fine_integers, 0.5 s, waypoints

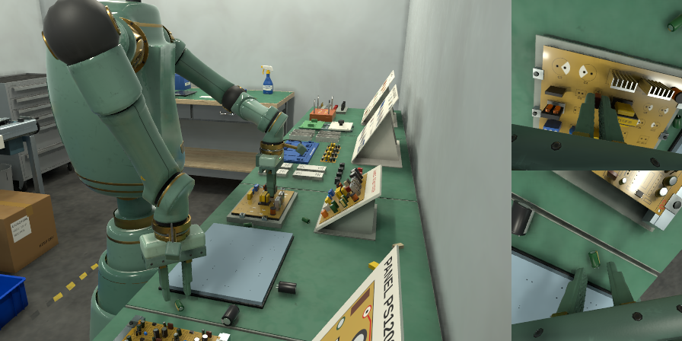R 180 -453 833, 0 0 -100, -92 -38 0, 29. L 402 8 848, -1 0 -100, -33 -94 1, 8. Base. Camera 297 -1138 1306, 5 95 -32, 100 -5 0
17952,-45304,83266,-26101,17452,58,2914,40178,783,84803,30918,-5306,-83,785,0,0,0

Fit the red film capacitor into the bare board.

17950,-45305,83268,-26092,17476,76,2914,40235,750,84315,30918,-5296,-79,0,-1,5,0
